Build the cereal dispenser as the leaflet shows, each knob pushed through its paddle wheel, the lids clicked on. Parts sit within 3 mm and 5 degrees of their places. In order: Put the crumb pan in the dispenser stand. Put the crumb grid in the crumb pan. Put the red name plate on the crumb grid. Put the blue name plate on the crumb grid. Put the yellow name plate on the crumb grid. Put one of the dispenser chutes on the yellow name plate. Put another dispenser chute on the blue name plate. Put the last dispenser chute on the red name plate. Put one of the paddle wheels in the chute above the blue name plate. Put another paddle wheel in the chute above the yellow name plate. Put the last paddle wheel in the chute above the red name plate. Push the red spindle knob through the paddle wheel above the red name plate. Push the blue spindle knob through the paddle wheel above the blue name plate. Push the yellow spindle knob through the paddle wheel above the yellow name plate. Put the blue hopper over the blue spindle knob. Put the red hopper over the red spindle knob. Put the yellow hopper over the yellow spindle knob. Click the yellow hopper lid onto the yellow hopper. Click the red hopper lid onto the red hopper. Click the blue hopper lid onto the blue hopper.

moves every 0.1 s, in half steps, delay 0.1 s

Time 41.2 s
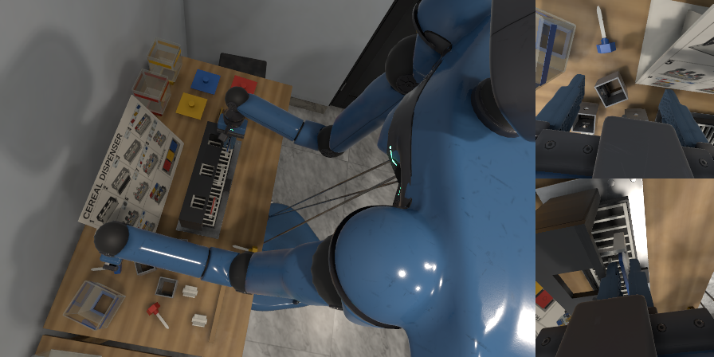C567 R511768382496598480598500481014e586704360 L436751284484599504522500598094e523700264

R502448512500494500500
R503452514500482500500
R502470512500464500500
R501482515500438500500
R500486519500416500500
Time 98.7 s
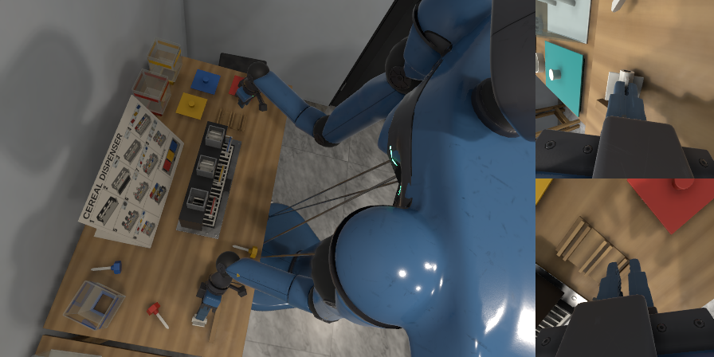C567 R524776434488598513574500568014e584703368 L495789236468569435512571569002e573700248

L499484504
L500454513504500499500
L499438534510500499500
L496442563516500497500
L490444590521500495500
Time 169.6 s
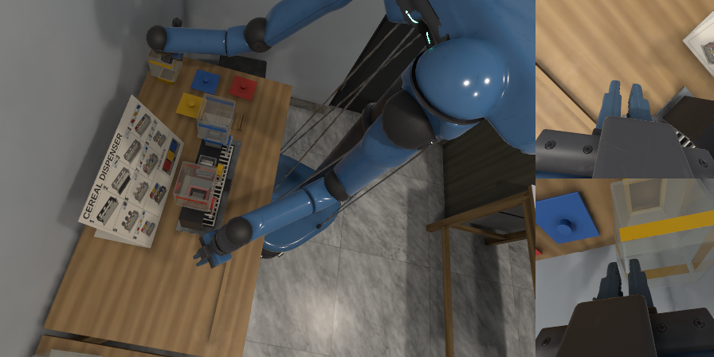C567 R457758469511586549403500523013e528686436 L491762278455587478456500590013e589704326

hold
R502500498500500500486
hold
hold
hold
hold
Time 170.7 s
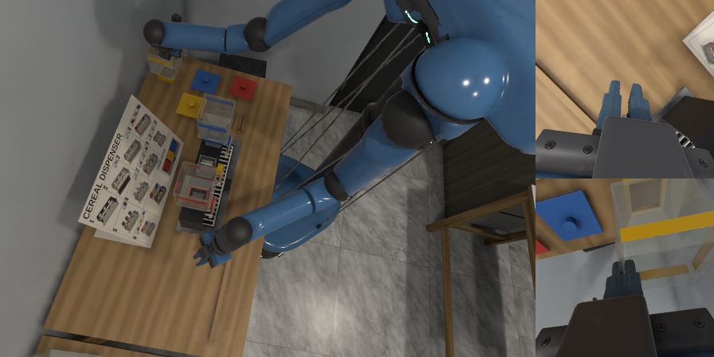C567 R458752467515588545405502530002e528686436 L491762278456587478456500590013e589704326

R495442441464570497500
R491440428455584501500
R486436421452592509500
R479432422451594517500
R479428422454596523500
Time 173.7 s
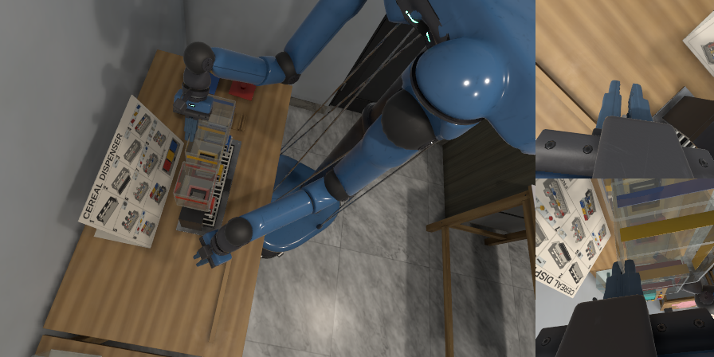C567 R481712357490587451598500482002e551697417 L491762278456587478456500590013e589704326

hold
R501502504498502498500
R501506504496504497500
R502512502498502498500
R502516502
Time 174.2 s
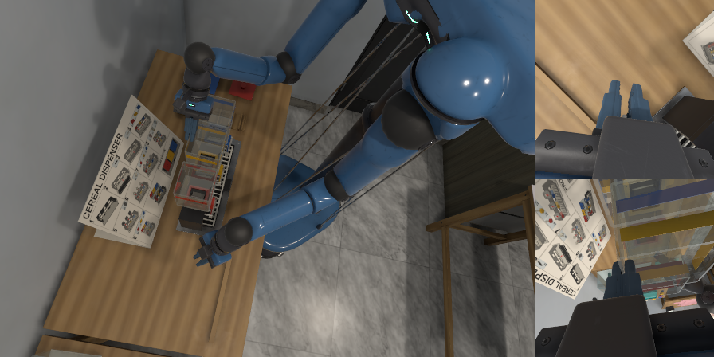C567 R481713358490586450598499480002e551697418 L491762278455587478456500590013e589704326

R502518500
R502516500
R502508500
hold
R502500500
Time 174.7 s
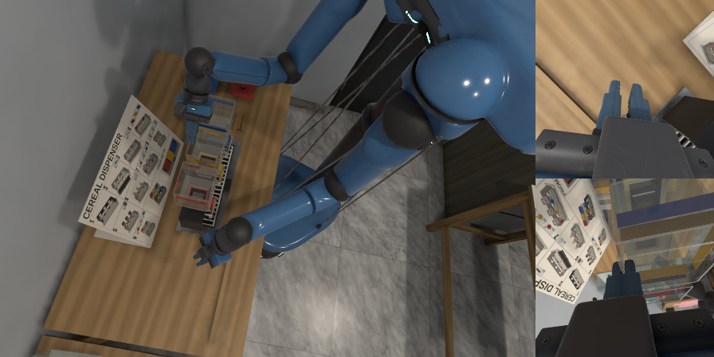C567 R481717358491586450598499480002e553698419 L491762278455587478456500590013e589704326

hold
R502502500500500500539
hold
hold
hold
hold
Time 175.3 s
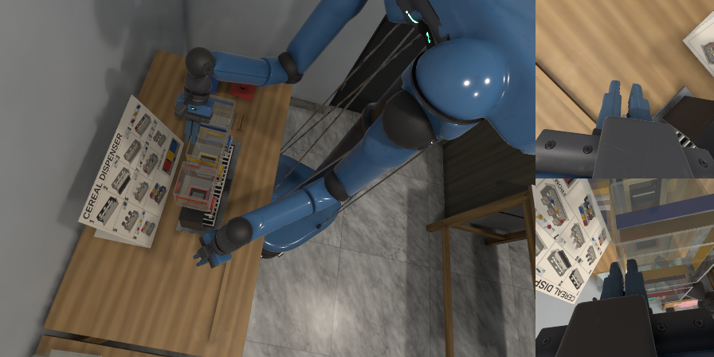C567 R481717358490586450598499480015e553698419 L491762278455587478456500590013e589704326

hold
hold
hold
R500494502
R502470514
R503448531
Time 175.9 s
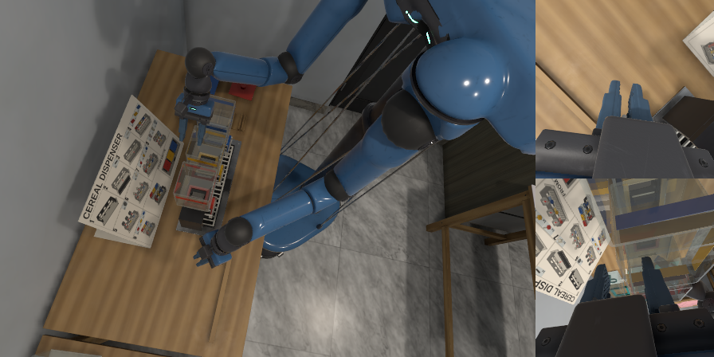C567 R482716358491586450598499480041e553698419 L491762278455587478456500590013e589704326

R495450544503496505500
R484462552508492511500
R469476568513484520500
R459492583516472529500
R460520591518460531500
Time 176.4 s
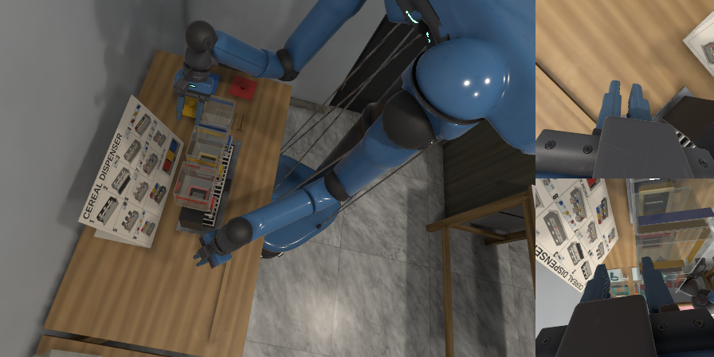C567 R477706374484588455599512490041e549697422 L491762278455587478456500590013e589704326

R470546595518450531500
R486568593518438525500
R498582591521430519500
R507590586526428516500
R512592583530428517500
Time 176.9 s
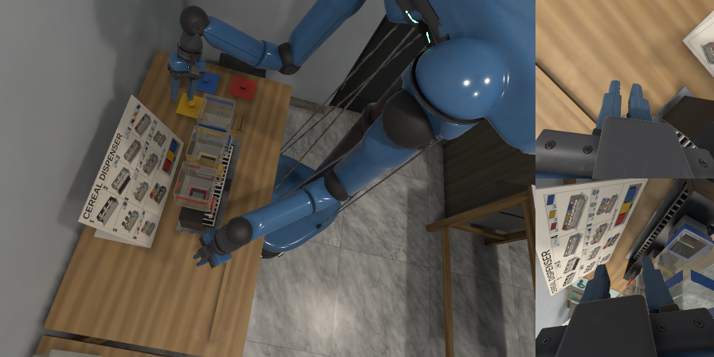C567 R472722399486591462582532547041e554699430 L491762278455587478456500590013e589704326

R514596581534430519500
R514596581533432521500
R516596579533434525500
R519596576534434531500
R519596574531436535500
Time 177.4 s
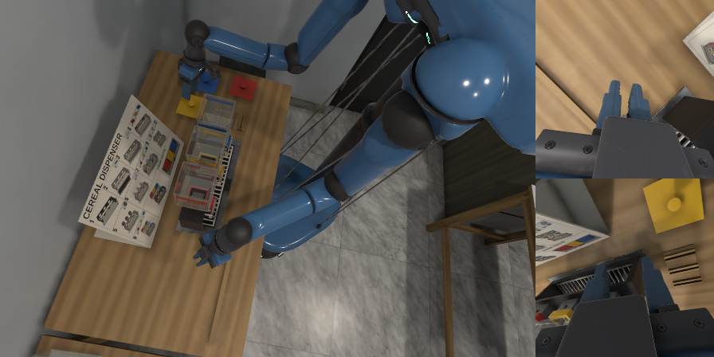C567 R475747420487597480535523591041e562702433 L491762278456587478456500590013e589704326

R516594569527440538500
R511590558520446539500
R505584545515454535500
R494572527511470524500
R486556510504486513500
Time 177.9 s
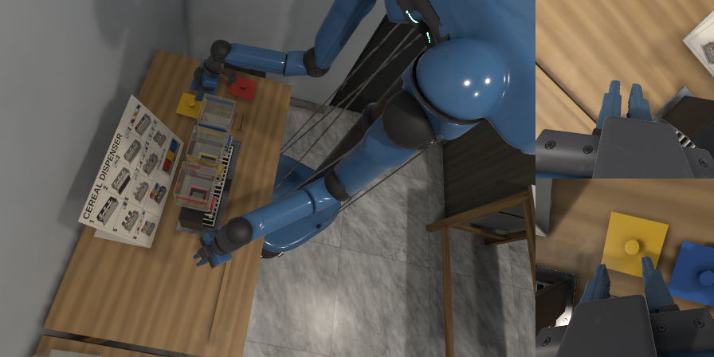C567 R479773437463592488477504597041e579704433 L492762278455587478456500590013e589704326

R488530502
R494508499
hold
hold
hold
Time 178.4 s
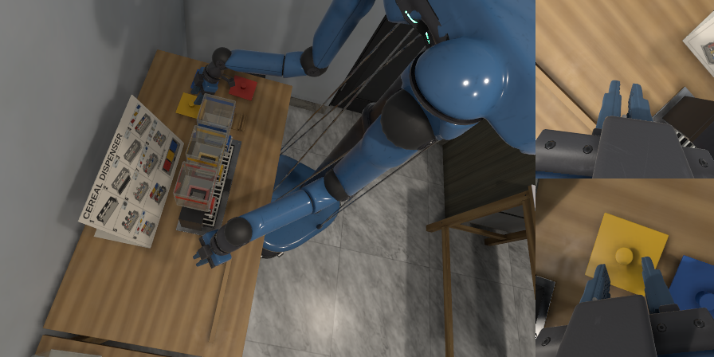C567 R477781438458590487471500596041e577704434 L491762278456587478456500590013e589704326

hold
R492516499502498500500
R484532496
R483532495
R484526496
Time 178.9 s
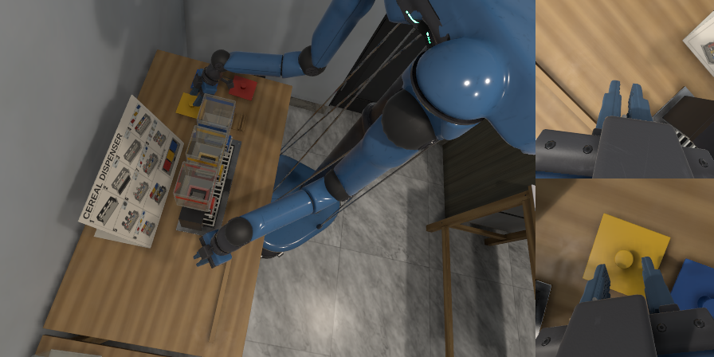C567 R475785438458590488470500596041e573704434 L491762278455587478456500590013e589704326

R488526496
R490524497
R494514497
hold
hold
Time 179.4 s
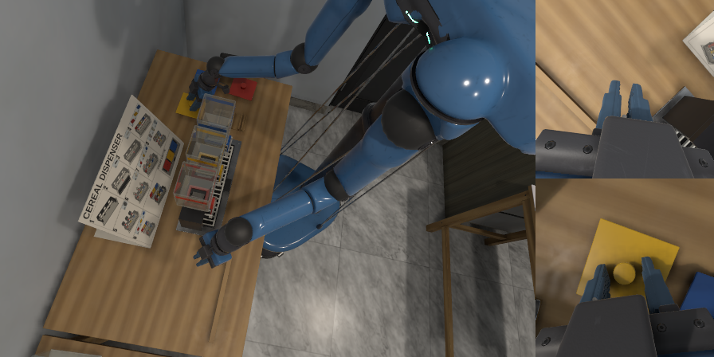C567 R472791437458590488470499596041e568703435 L491762278455587478456500590013e589704326

hold
R502500500500500500460
R502500500500500500460
R500498500500500500460
hold
R500500500500500500467
hold
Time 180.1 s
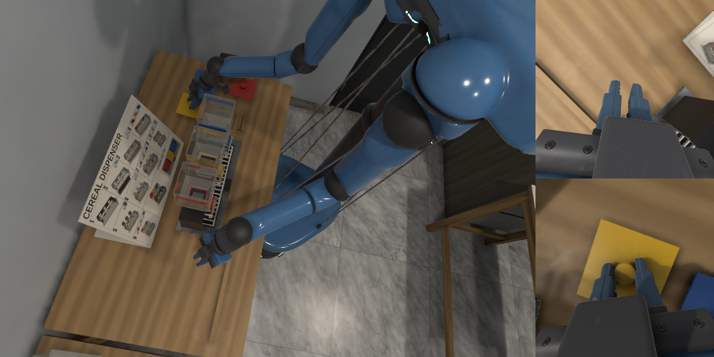C567 R472790437458590488470499596025e568703435 L491762278455587478456500590013e589704326

R500482500
R499450496
R494420485
R492400471
R490388460498498502500
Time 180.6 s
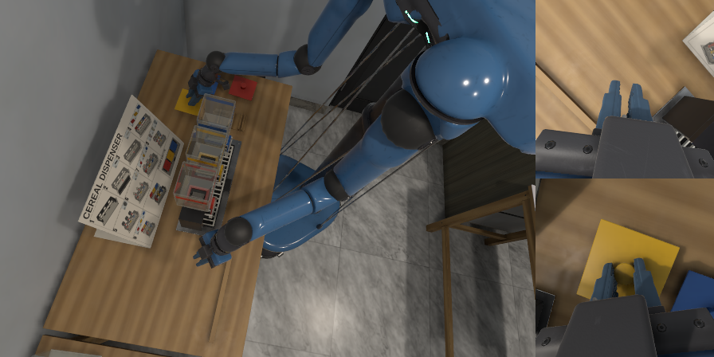C567 R471778435458590488470499596024e573704434 L491762278456587478456500590013e589704326

R488384456
R485386453500498500500
R483386449
R486388445
R489390442
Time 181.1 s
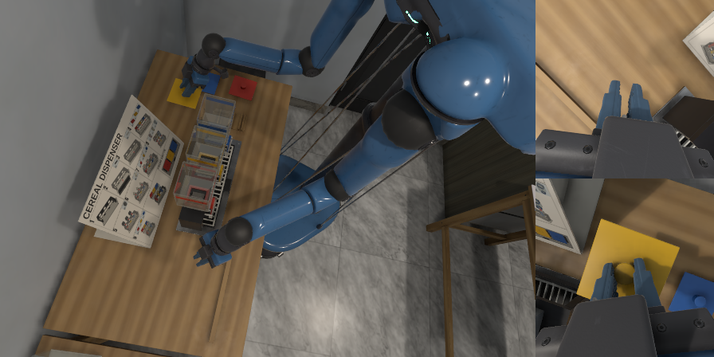C567 R468749423458590487469499595024e573704433 L491762278455587478456500590013e589704326

R488392435498498500500
R491394428
R494400422
R498404417
R508412410
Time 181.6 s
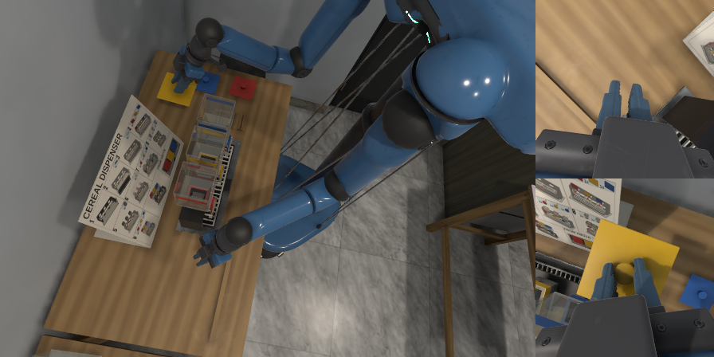C567 R466720405458590486469500595024e561702428 L491762278455587478456500590013e589704326

R517422403
R531436400498498500500
R550456398
R566476401
R575490402
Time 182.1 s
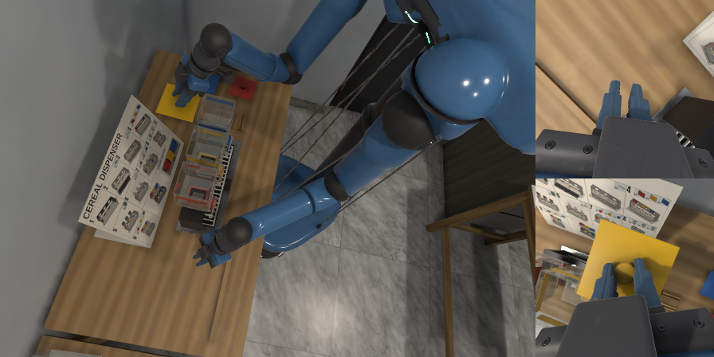C567 R473701378458590486468500595024e553698417 L491762278456587478456500590013e589704326

R574502414
R563510429
R544520448
R525534469
R510532487
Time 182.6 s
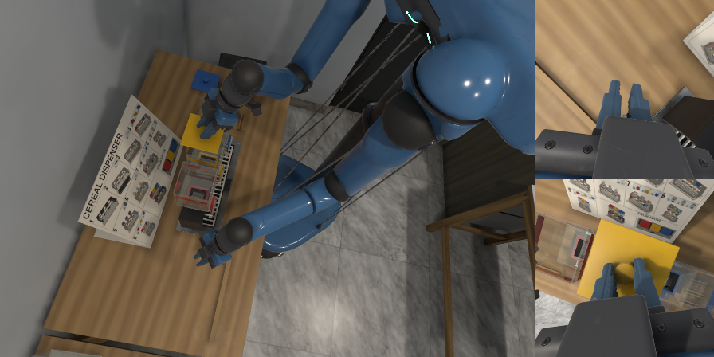C567 R491702357458590486468500595024e560698410 L491762278455587478456500590013e589704326

hold
R502502500
hold
hold
R500504500502500500500
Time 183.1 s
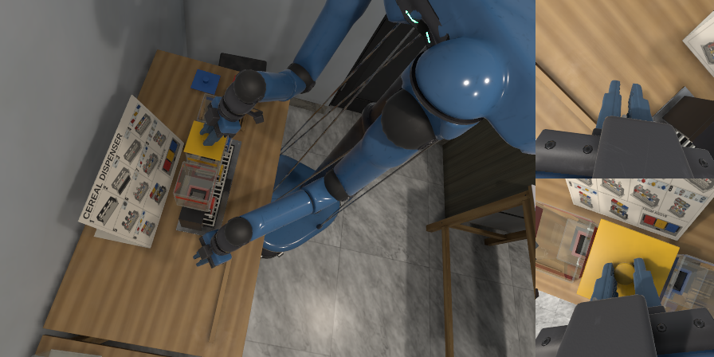C567 R492706355458590485468501595024e562699411 L491762278456587478456500590013e589704326

R502508500
R502512500502502500500
R502514502
R502516502
R500514500
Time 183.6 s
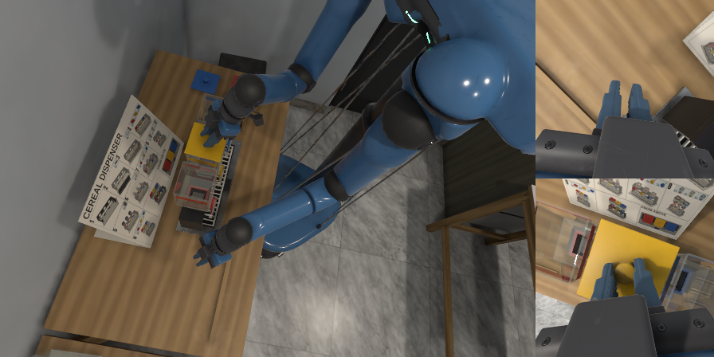C567 R493709355458590487469499595024e563699412 L491762278456587478456500590013e589704326

R500508500
hold
hold
R500508500
R500516500
R500524500
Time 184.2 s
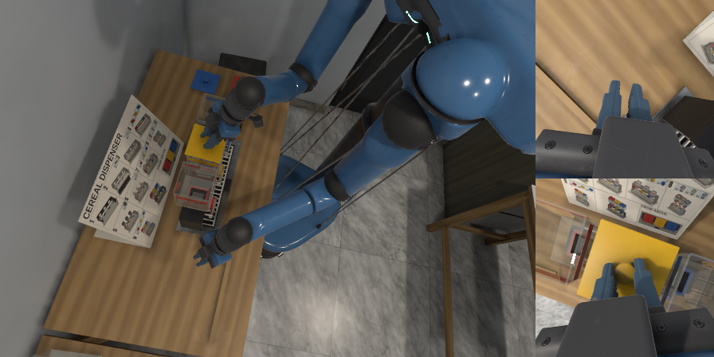C567 R492711355458590487469499595024e564700413 L491762278455587478456500590013e589704326

R500528500
R500528500
hold
R502516500
R502504500
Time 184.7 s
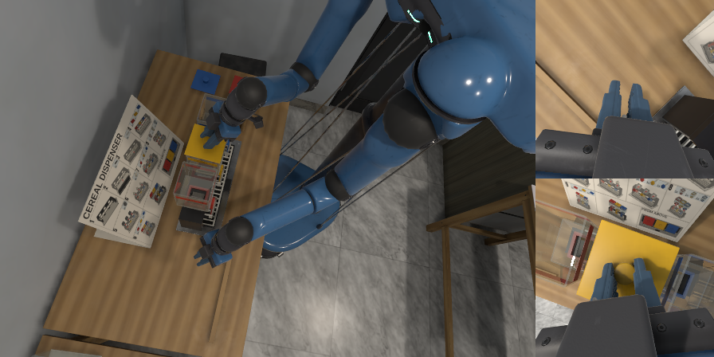C567 R492711355456589486469499595024e564700414 L492762278455587478456500590013e589704326

R500502500
hold
hold
R502498500500500500500
hold
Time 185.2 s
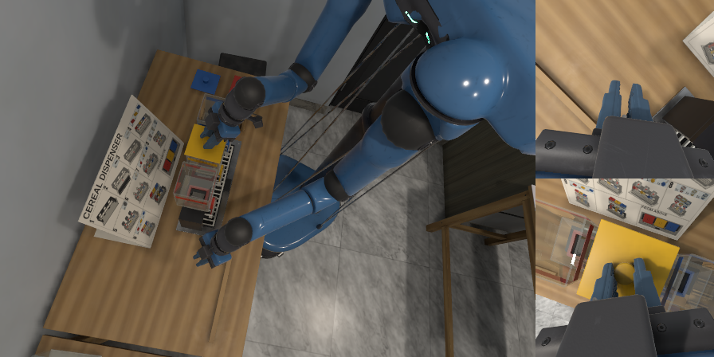C567 R492711355457589487469499595024e564700413 L491762278455587478456500590013e589704326

hold
hold
R500498500500500500518
hold
hold
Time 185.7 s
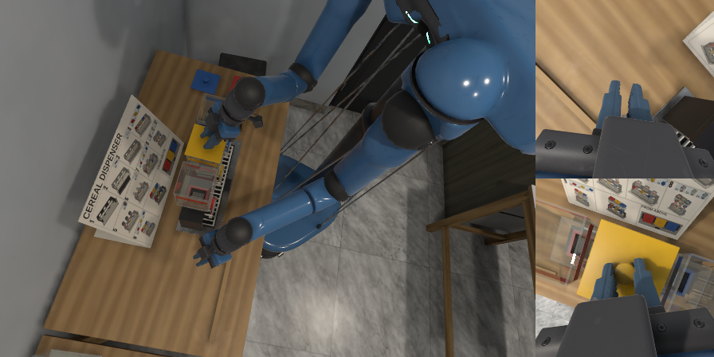C567 R492711355458590487469499595024e564700413 L491762278456587478456500590013e589704326

hold
R500500500
hold
R502498500
R512480504
R523456510500498500500
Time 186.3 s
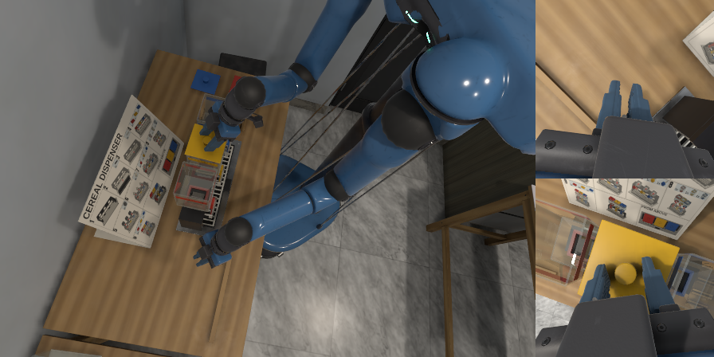C567 R493710355458590487469499595042e564700413 L491762278456587478456500590013e589704326

R527454524498492502500
R524468542495486503500
R524480568491476507500
R526486595487466508500
R526498609485462506500
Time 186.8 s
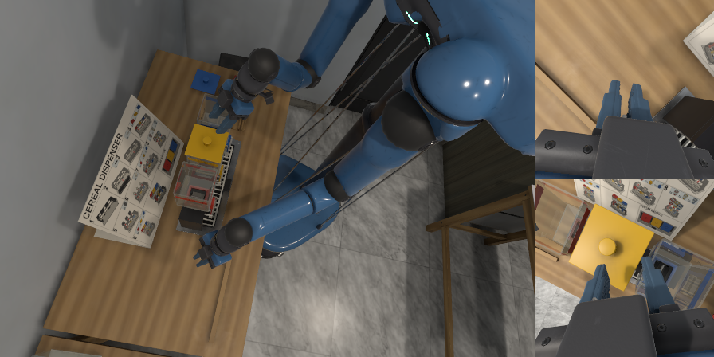C567 R501701370457586473451504587042e572703425 L491762278455587478456500590013e589704326

R522508610487462506500
R514522607489466506500
R507536604491468505500
R503548602495470503500
R501558603500470500500
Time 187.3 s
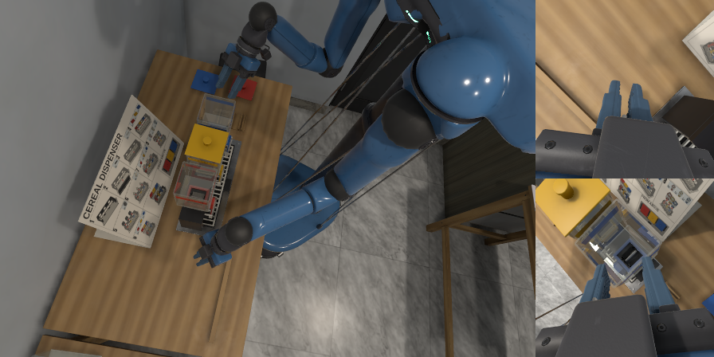C567 R504706398465580452427509568042e589704434 L491762278455587478456500590013e589704326

R503568604502472500500
R505574604502474500500
R513578601504476499500
R520580596504478501500
R529584591504484503500
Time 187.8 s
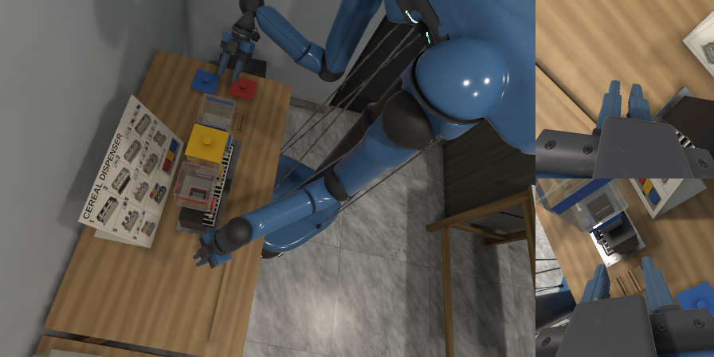C567 R507728428478580444411508545042e590704429 L491762278455587478456500590013e589704326

R536586586504488503500
R538586585504488503500
R537586587504488503500
R537588587502488500500
R537586587502488500500
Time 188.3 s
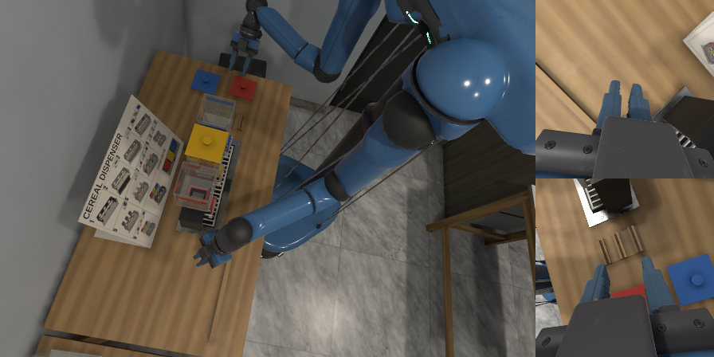C567 R516748449480579442407503536042e587704429 L491762278455587478456500590013e589704326

R539586587502488502500
R539586587502488502500
R535580574504490501500
R528572557504492501500
R516564529502494498500
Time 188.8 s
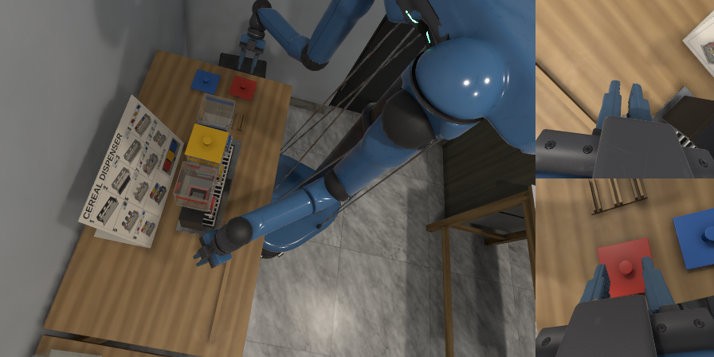C567 R527773472483578440403499526042e577703442 L491762278455587478456500590013e589704326

R506554501502496498500
R500536490
R499514494
hold
hold
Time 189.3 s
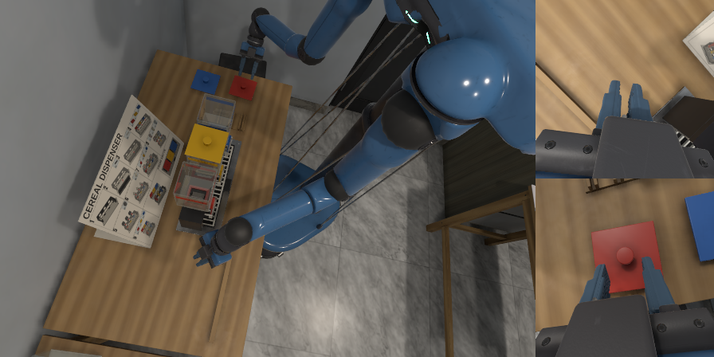C567 R527781472485579440403500524042e575703445 L491762278456587478456500590013e589704326

R500502500
R496514489
R491526480
R493528479
R495524481500502500500
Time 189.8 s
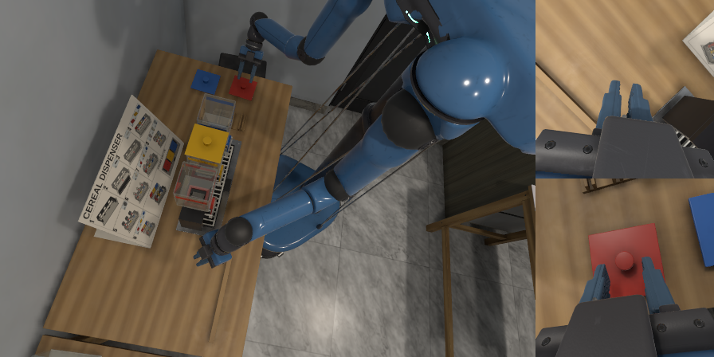C567 R526785469485579440403500524042e575703444 L491762278455587478456500590013e589704326

R495524481
R496522483
R497512491
hold
R500500500
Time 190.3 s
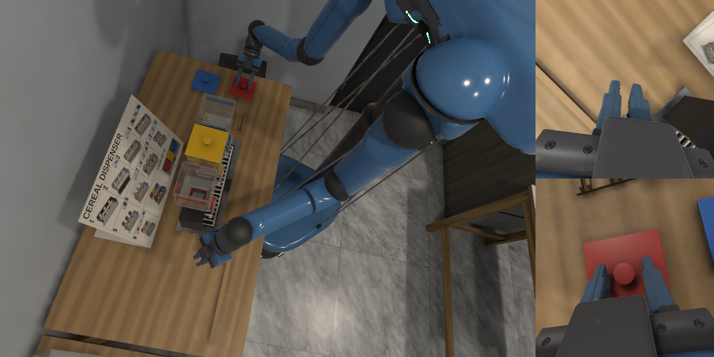C567 R525790465485579441403500525042e574703444 L491762278455587478456500590013e589704326

hold
R500500500500500500460
R500500500500500500460
R500500500500500500460
R500500500500500500466
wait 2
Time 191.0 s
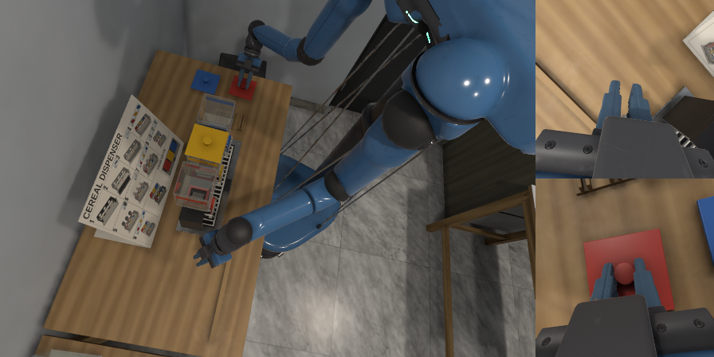C567 R525790465485579440403500525024e574703444 L491762278455587478456500590013e589704326

R500494500
R497466495
R488436488
R468422473
R448416458
R437412450
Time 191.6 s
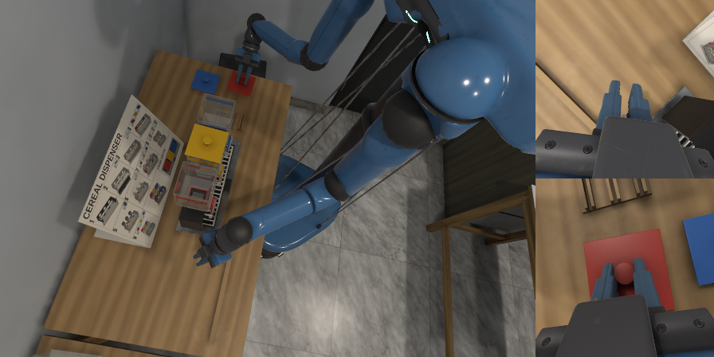C567 R520776461485579441403500525024e578704437 L491762278455587478456500590013e589704326

R431408445
R429408445
R429408445
R428406443
R428406441
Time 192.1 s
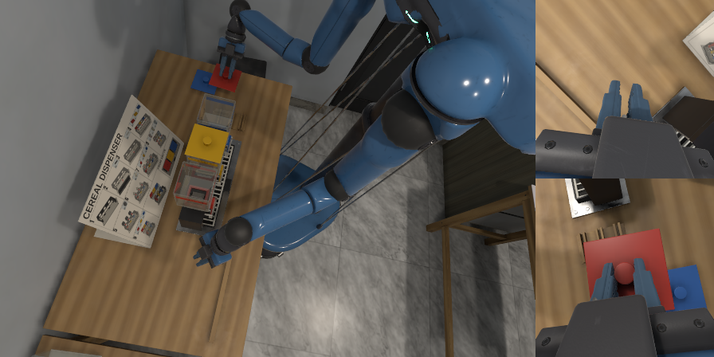C567 R503754448485580441403500525024e577704436 L491762278456587478456500590013e589704326

R431410437
R431414433
R430418427
R431422421
R436428414
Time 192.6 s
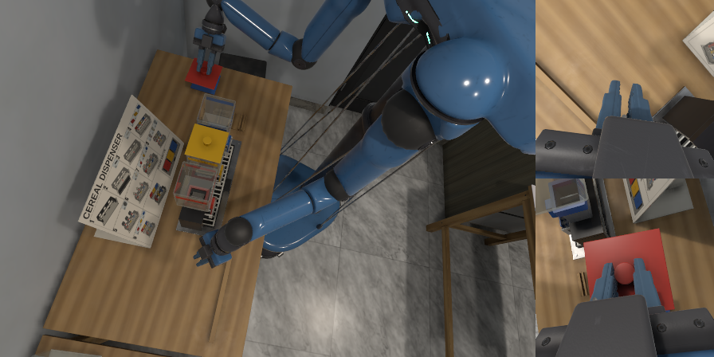C567 R484730430485579441403500525024e566702439 L491762278456587478456500590013e589704326

R441430408
R452432402
R463436395498498500500
R480438390498496500500
R495442388
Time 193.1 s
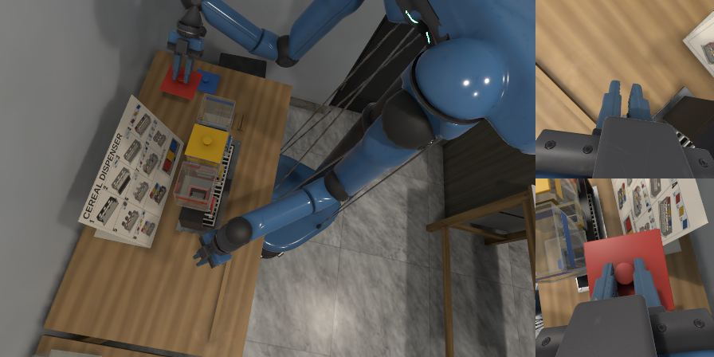C567 R469709401486579441403501524024e548697433 L491762278456587478456500590013e589704326

R509448384500496502500
R520452382
R528462381498496500500
R532472379
R534484380
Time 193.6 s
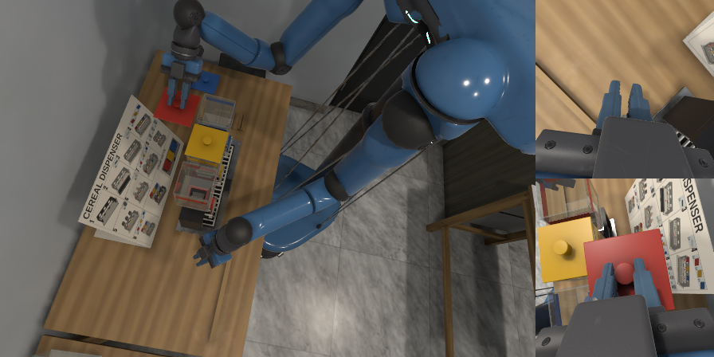C567 R472698372487579440402500521024e544695423 L491762278456587478456500590013e589704326

R536496380500498500500
R538506380
R540514385498498502500
R538520398498498502500
R531524418500498500500
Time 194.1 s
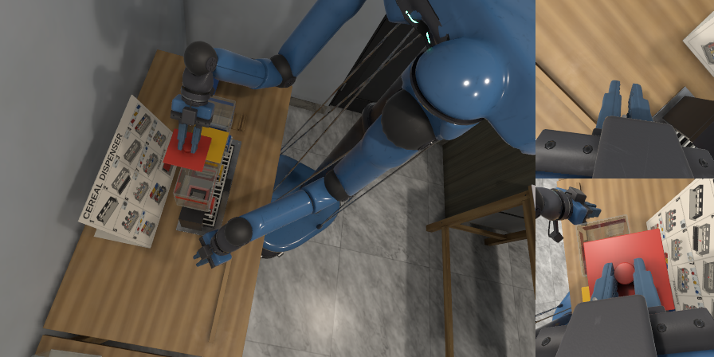C567 R483698335488579440402500519024e547693408 L491762278456587478456500590013e589704326

R518534448
R508540475
R503528492
hold
hold
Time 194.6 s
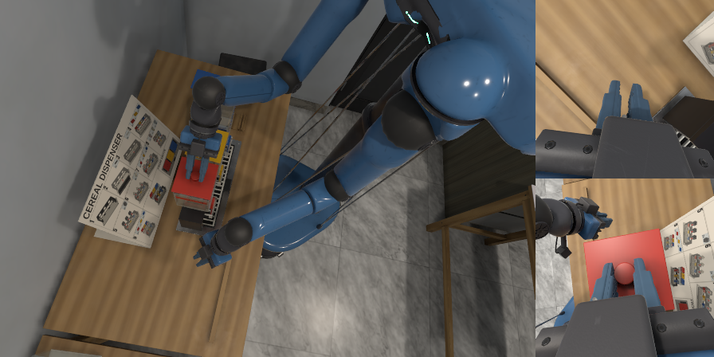C567 R487706325489579440402500519024e550694406 L491762278456587478456500590013e589704326

hold
R502506498498500502500
R502512498
R502514500
R502514500498500500500
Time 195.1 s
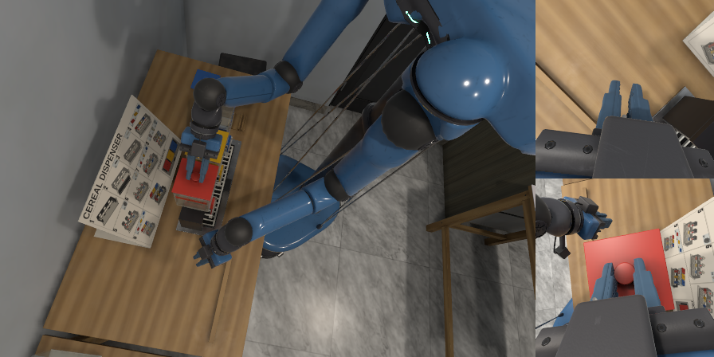C567 R487708325488578439402500519024e551694407 L491762278455587478456500590013e589704326

R500514500
R500514502
hold
hold
hold
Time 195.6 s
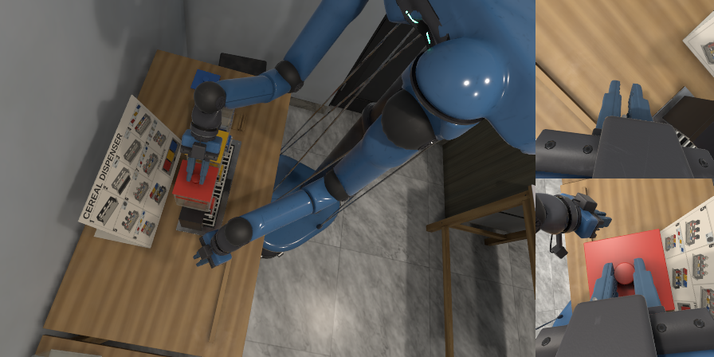C567 R487710325488578438402500519024e552695408 L491762278455587478456500590013e589704326

R500510500
R500518500
R502526500
R500530500
R500532500
R500530500
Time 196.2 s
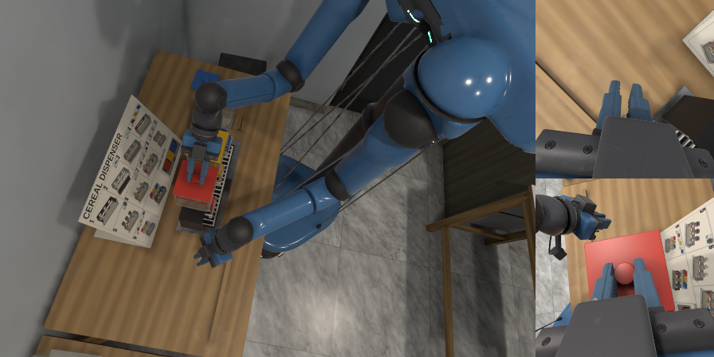C567 R487711325488576437402500519024e552695408 L492762278455587478456500590013e589704326

R502518500
R502506500
R502504500
hold
hold
